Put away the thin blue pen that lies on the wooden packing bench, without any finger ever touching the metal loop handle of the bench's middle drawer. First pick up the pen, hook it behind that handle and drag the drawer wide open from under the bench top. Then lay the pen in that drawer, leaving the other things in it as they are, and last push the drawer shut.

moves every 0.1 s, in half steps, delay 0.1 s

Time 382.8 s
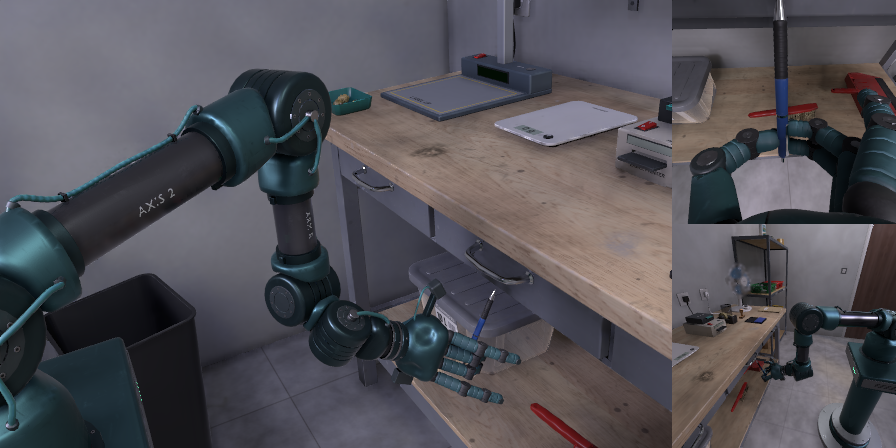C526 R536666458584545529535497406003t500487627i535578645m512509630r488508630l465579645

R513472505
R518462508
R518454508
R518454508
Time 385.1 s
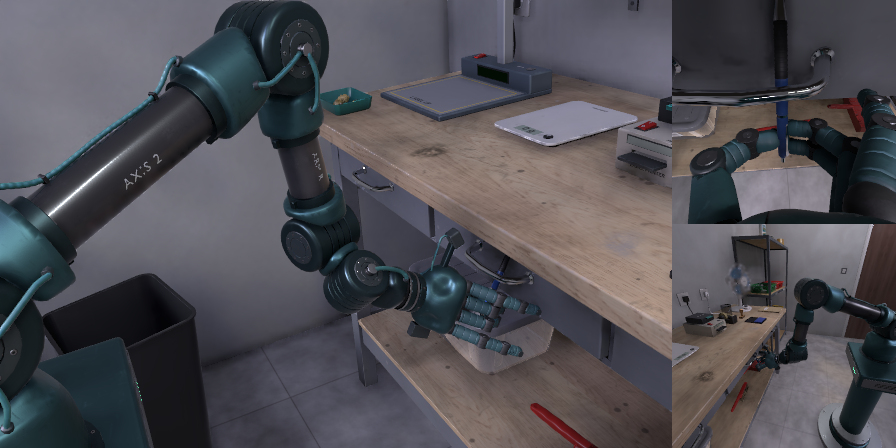C526 R544647460584545529535497406003t500487627i535578645m512509630r488508630l465578645

R496494498
R493496497
R491494496
R489494495
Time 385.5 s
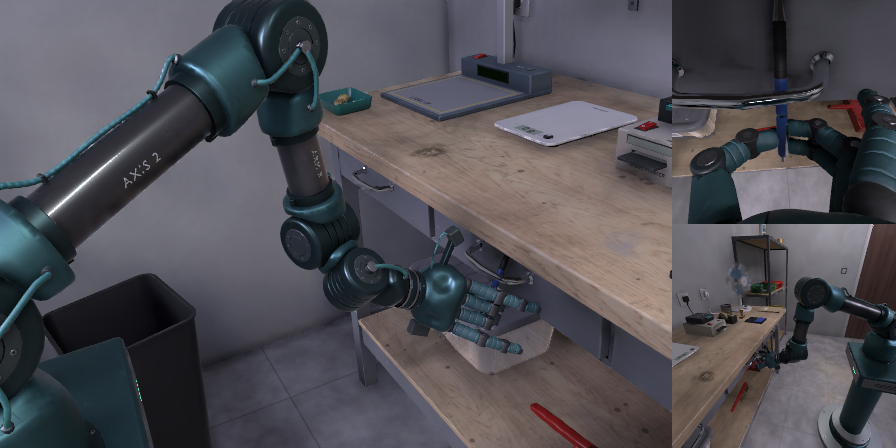C526 R544646460584545529535497406004t500487628i535578645m512508631r488508630l465577645

R489494495
R487494495
R485494494
R483494493
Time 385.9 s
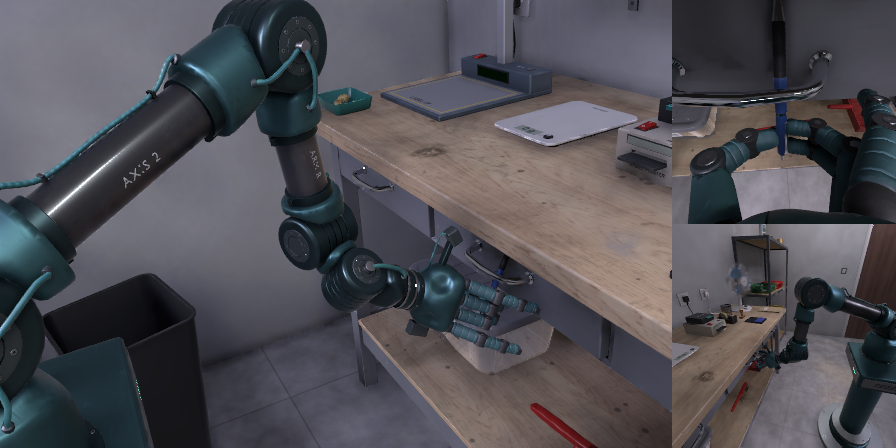C526 R543646460584545529535496406004t500486629i535578645m512508631r488508631l465577645

R502500501t500519487m500484490r500485490
hold
hold
hold
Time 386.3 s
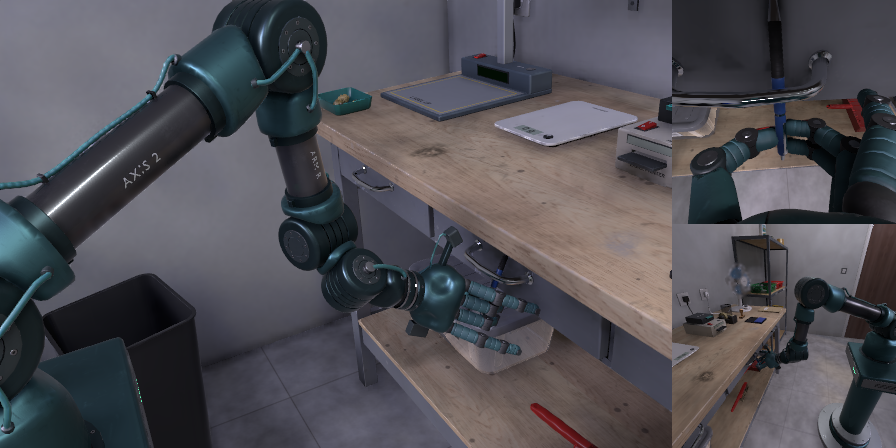C526 R543646460584545529535496406004t500486630i535578645m512507631r488508631l465577645

hold
hold
R498510499
R494522498
R489542495499500502500
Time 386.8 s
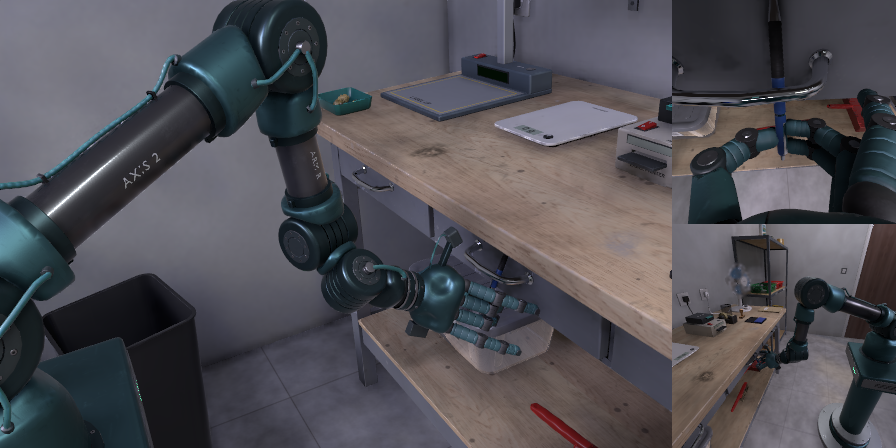C526 R543647460584545529535497406004t500486630i535578645m512507631r488508631l465577645

R483556493498500504500
R477566488498500506500
R469566485497500507500
R461560484497500507500
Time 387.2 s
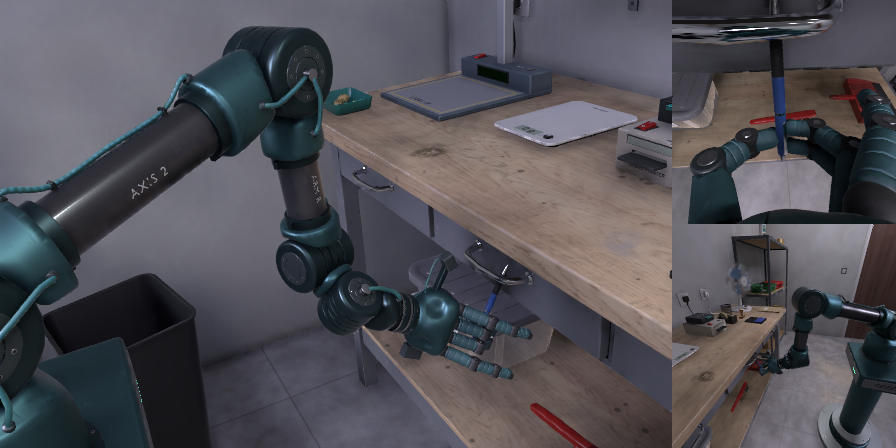C526 R538659458583549529535496406004t500486630i535578645m512507631r488508631l465577645

R454548481496500509500
R442520478495502513500
R436484477496506516500
R436438486497512518500
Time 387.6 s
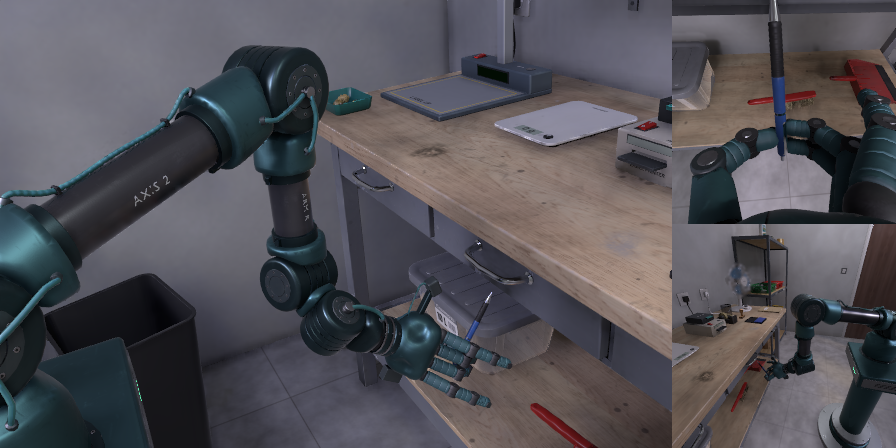C526 R528664454579556526534497406004t500486630i535578645m512507631r488508631l465577645

R443402496497516523500
R450378505500520526500
R455372509501520529500
R462372512500520530500
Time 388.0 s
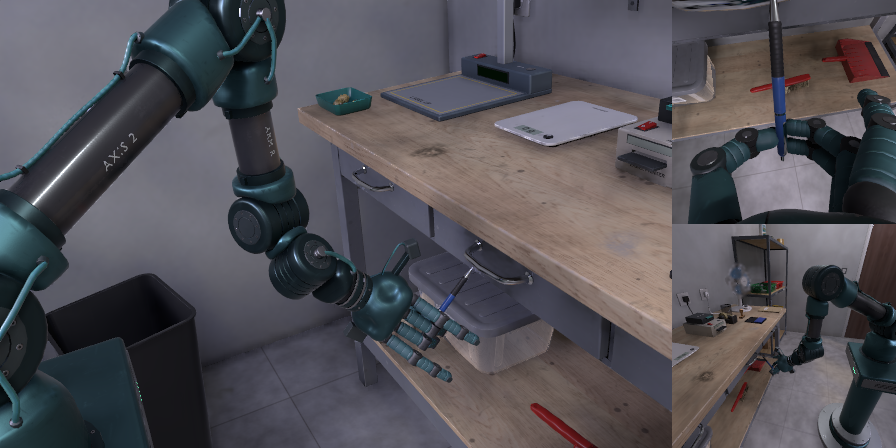C526 R519647453573566518524500403004t500486630i535578645m512507631r488508631l465578645

R470374514501518535500
R485378520501516539500
R500386526499514543500
R518404534498510547500
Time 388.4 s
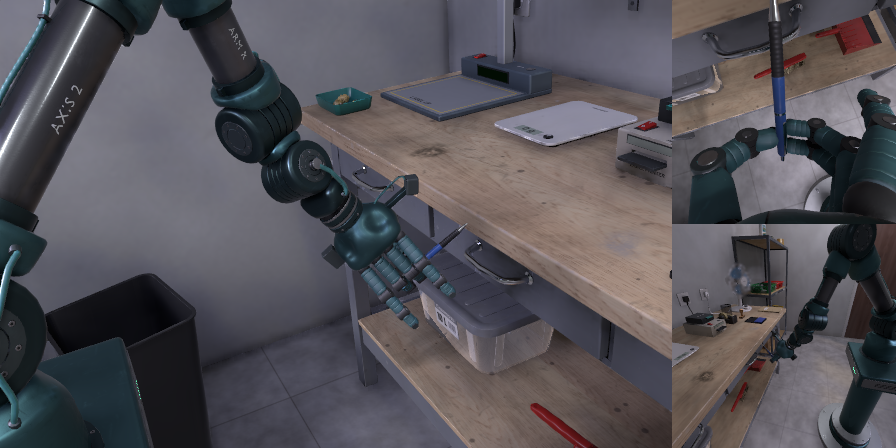C526 R513624456558580511512505401004t500486630i535578645m512507631r488508631l465578645

R535420536499506549500
R547436539498504551500
R548448540498502551500t500519486m500486492r500485491
R547458537497500549500
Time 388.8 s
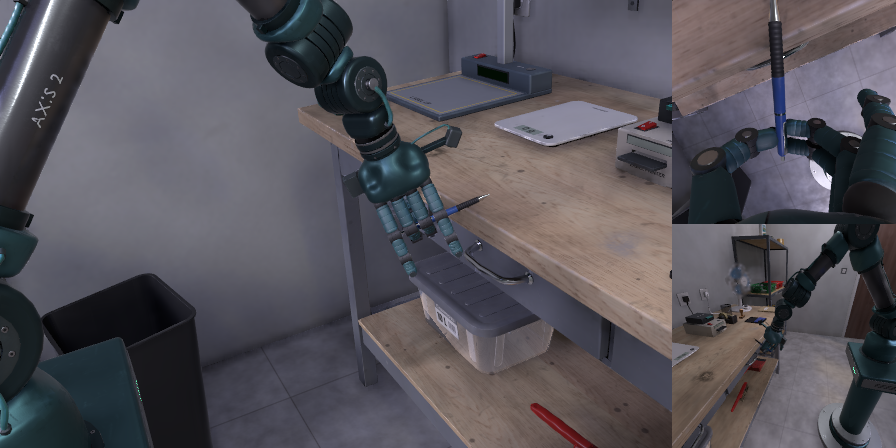C526 R520608464526596507504506400004t500486630i535578645m512507631r488508631l465578645

R546468530497498542500
R545484523497496533500
R543502516496498524500
R534514512498498514500
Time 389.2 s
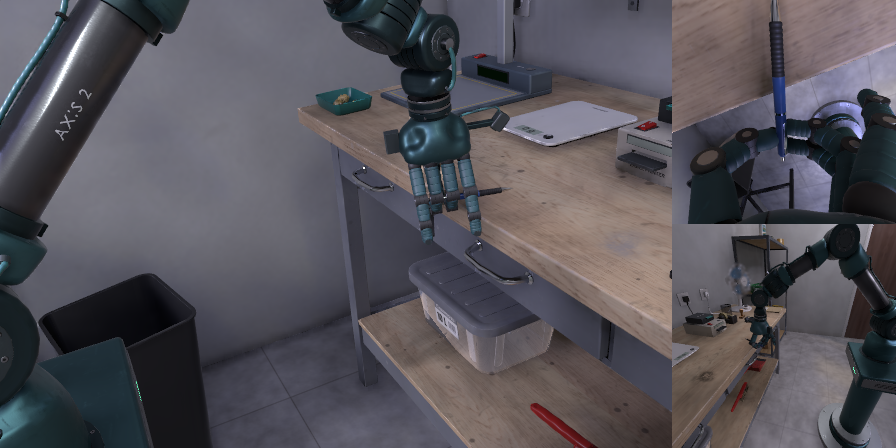C526 R528605469503600504505504400004t500486629i535578645m512508631r488508631l465578645

R518518508
R507514503
hold
hold
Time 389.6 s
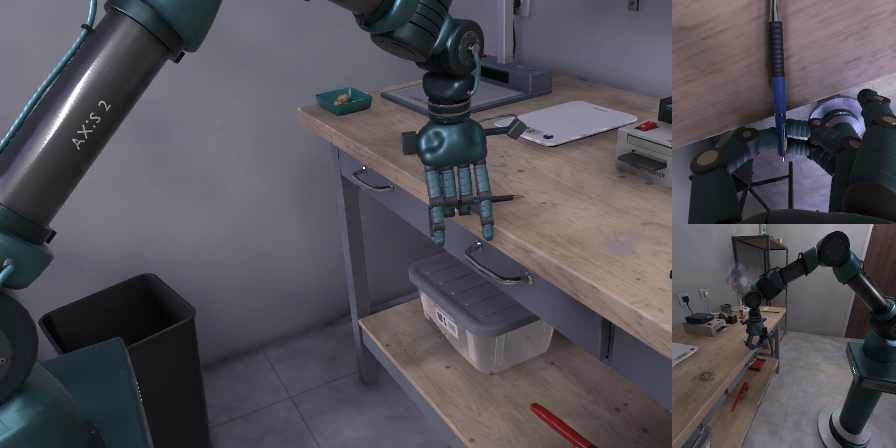C526 R531607470500600504505504400004t500486629i535578645m512508631r488508631l465578645

R500500500
hold
R500502500t500517488i500499500m500487493r500486493
R500504500501500498500t500514491m500490495r500489495l500499501
R502506501t500509495m500494497r500493497
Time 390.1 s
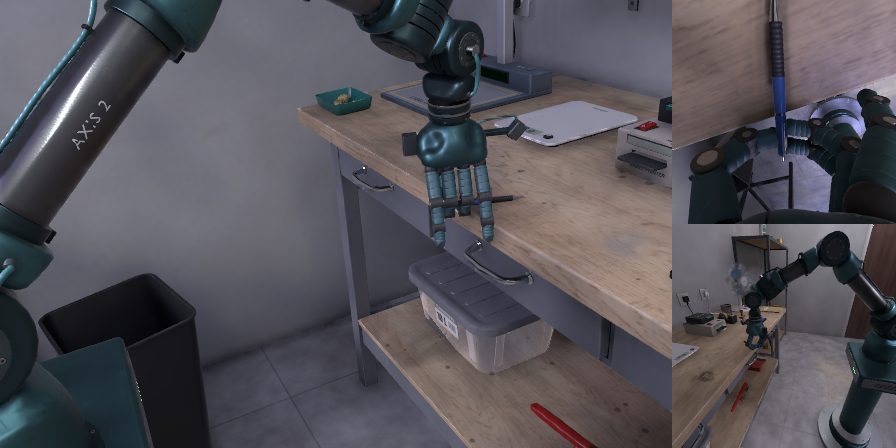C526 R531608470501600504505504400004t500486629i535577645m512508632r488508631l465578645

Rt500502499i500501500m500498499r500498499l500499500
R500502500t500499500m500499499r500499499l500500499
Rm500499499r500500499l500501499
Rt500499500m500500499
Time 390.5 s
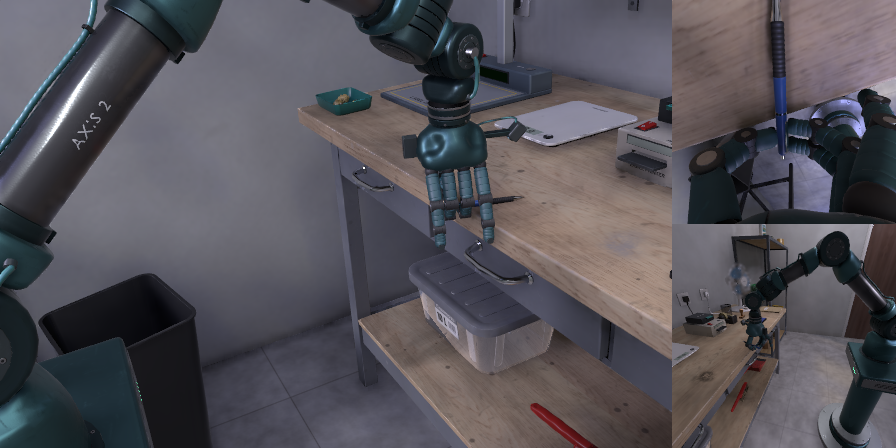C526 R531608470501600505505505400007t500485630i535578645m512509632r488509632l465576645

Rt500499500r500500499
Rt500496500i500501499m500504499r500504499l500502499
Rt500493499i500511494m500509499r500509499l500512495
Rt500492499i500514492m500510499r500509499l500515492
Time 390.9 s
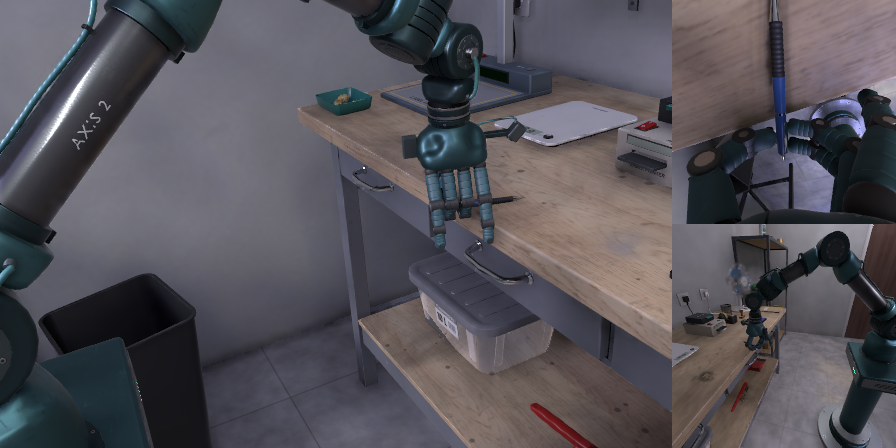C526 R531608470501600505505505400014t500481629i535581644m512513631r488513631l465581643

Rt500496499i500514492m500506500r500506500l500517490
Rt500500499i500512491m500502500r500502500l500513491
Ri500511492l500509493
R500502500i500508494l500505496
